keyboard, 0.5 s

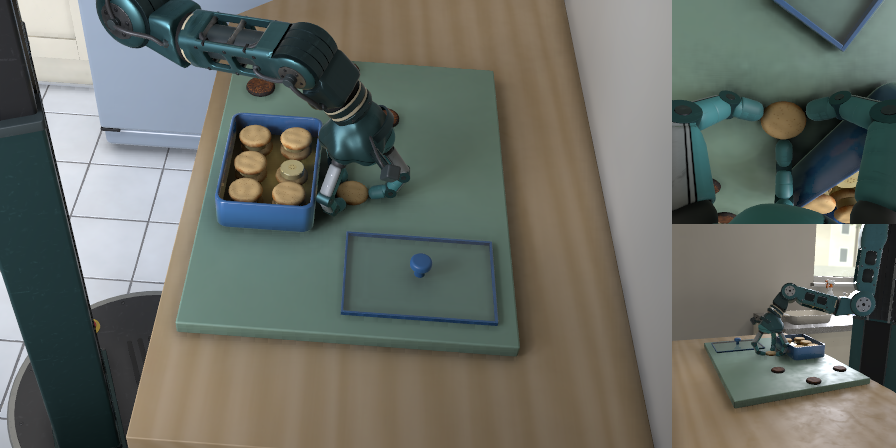R 59 906 934, 0 100 1, -100 -1 6, 47, tips 0 -31 136, 28 16 136, -28 16 136. Base. Camera 1829, 3 72 70, 100 -4 0

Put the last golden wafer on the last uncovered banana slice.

> x12 thumb 0 7 0 index -6 -4 0 middle 5 -3 0
